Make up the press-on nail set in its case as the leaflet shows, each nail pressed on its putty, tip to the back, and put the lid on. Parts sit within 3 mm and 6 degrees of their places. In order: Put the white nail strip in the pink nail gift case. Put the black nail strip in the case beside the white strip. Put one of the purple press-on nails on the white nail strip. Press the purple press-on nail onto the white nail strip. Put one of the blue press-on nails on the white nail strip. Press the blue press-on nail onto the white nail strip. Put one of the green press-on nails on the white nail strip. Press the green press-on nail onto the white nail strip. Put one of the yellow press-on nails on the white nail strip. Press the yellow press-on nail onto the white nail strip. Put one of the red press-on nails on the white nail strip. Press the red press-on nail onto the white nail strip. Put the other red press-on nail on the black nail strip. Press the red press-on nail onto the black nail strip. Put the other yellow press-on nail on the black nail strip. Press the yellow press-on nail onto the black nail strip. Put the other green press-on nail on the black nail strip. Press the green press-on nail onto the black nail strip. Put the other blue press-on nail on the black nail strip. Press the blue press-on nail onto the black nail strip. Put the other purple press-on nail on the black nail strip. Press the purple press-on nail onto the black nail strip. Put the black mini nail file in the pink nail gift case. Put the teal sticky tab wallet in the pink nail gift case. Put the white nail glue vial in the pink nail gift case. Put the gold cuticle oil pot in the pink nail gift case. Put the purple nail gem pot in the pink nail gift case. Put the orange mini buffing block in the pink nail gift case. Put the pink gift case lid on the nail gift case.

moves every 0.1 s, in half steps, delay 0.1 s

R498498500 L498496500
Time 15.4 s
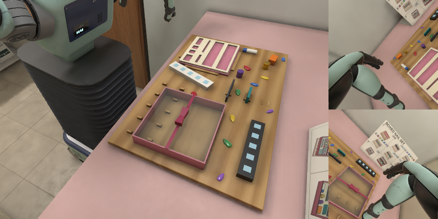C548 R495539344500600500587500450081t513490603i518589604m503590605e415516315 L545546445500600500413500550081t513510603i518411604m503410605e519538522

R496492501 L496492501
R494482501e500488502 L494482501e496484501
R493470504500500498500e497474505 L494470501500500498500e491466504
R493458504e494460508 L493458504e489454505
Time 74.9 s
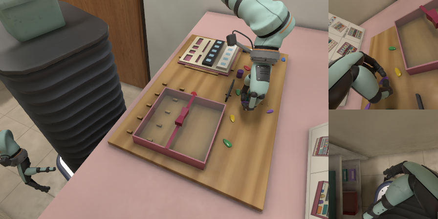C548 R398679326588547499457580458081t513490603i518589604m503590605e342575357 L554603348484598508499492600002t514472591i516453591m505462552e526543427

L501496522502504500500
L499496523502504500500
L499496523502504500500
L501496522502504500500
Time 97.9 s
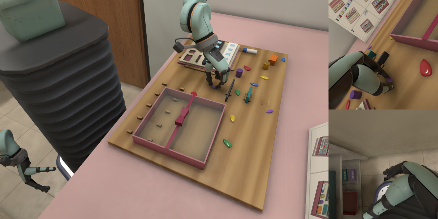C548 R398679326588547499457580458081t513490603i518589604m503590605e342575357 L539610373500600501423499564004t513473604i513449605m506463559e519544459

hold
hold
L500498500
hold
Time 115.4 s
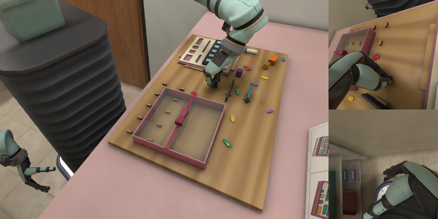C548 R398679326588547499457580458081t513490603i518589604m503590605e342575357 L540609374518598510584479550000t513465604i514456605m506463556e518554440

L493498497495500505500t500509500i499492500m500500505
L491498496496500507500m500500505
L488496494496500507500m500500502
L488496493497500505500i499496501m500500501
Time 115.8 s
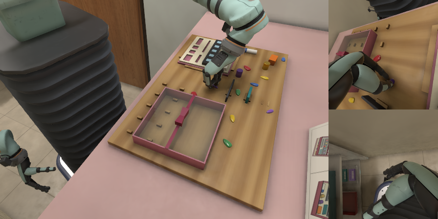C548 R398679326588547499457580458081t513490603i518589604m503590605e342575357 L538609373514599508585484550003t513472604i514450605m506463562e517555440

L488496494
L491496496i499499500
L491496496
L493494496
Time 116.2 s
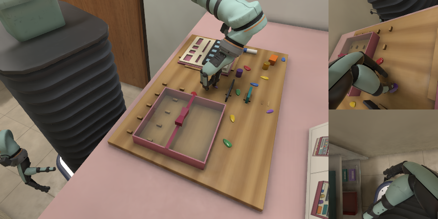C548 R398679326588547499457580458081t513490603i518589604m503590605e342575357 L536609372512599507585486551006t513474604i513447605m506463562e517555440

L495490497497500503500
L498486499496500507500
L505486497503500514500
L513490493508498517500
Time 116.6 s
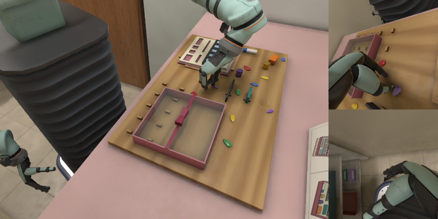C548 R398679326588547499457580458081t513490603i518589604m503590605e342575357 L536607371508599506585490551006t513474604i513447605m506463562e518554439

L518492490510498518500
L518492490510500518500
L514492491510500516500
L509494494509500510500
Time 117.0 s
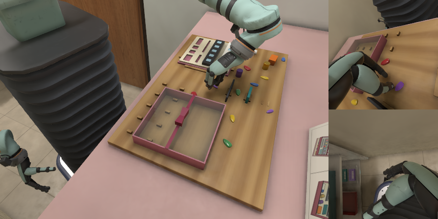C548 R398679326588547499457580458081t513490603i518589604m503590605e342575357 L539606369493599514586499551006t513474604i513447605m506463562e521550428

L504494499505500505500
hold
L498496500
hold
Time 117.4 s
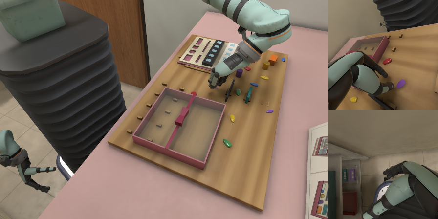C548 R398679326588547499457580458081t513490603i518589604m503590605e342575357 L540606369490598516586500551006t513474604i513447605m506463562e522549426

L498498500498498499500
L498498509492494494500
L498498519489488488500
L499500523487486489500
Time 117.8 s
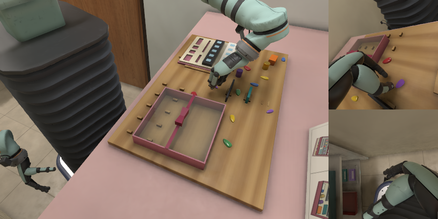C548 R398679326588547499457580458081t513490603i518589604m503590605e342575357 L540606370494599512583498555006t513474604i513447605m506463562e521551432

L497502521487486489500
L496506519489488488500
L497508515491490490500
L498510509495494495500
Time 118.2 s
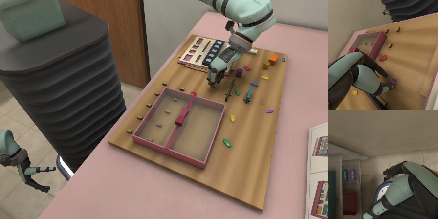C548 R398679326588547499457580458081t513490603i518589604m503590605e342575357 L540608374502600503578496563006t513474604i513447605m506463562e517554443

L499510504498498499500
L498506500
hold
hold
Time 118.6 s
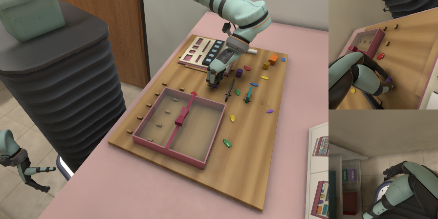C548 R398679326588547499457580458081t513490603i518589604m503590605e342575357 L540610375503600502577497564006t513474604i513448605m506463562e516555443

Lt500498500i500502500
Lt500496500i500504500
hold
Lt500497500i501504500
Lt500497500i501504500
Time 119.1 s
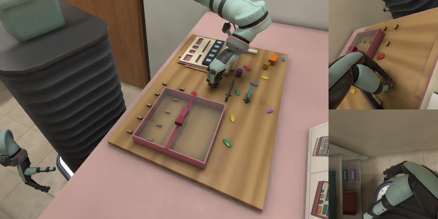C548 R398679326588547499457580458081t513490603i518589604m503590605e342575357 L540610375503600502577497564000t513470604i513451605m506463562e516555443

Lt500497500i501504500
Lt500497500i500505500
Lt500496500i500501500
L500500502t500496500
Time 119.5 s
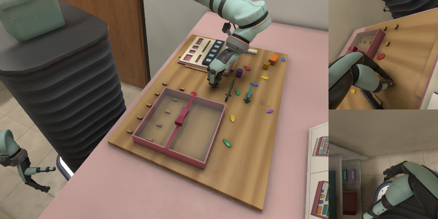C548 R398679326588547499457580458081t513490603i518589604m503590605e342575357 L540609375503600502577497564000t513468604i514454606m506463562e516555443

Lt500495500i500499499
Lt500497498i501507498
Lt501495497i502511497m500500497
hold
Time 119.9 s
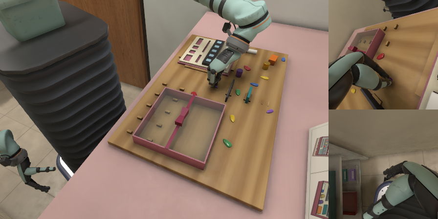C548 R398679326588547499457580458081t513490603i518589604m503590605e342575357 L540610375503600502577497564000t513466604i514454606m506463561e516555443

Li501508497
Li500506498m500500497
hold
hold
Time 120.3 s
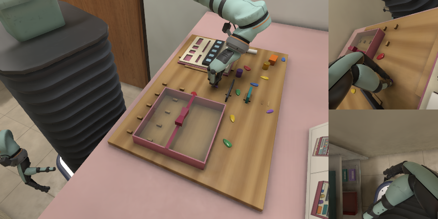C548 R398679326588547499457580458081t513490603i518589604m503590605e342575357 L540610375503600502577497564000t512467604i514456605m506463557e516555443

Lm500500497
hold
hold
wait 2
L500498502492500508500
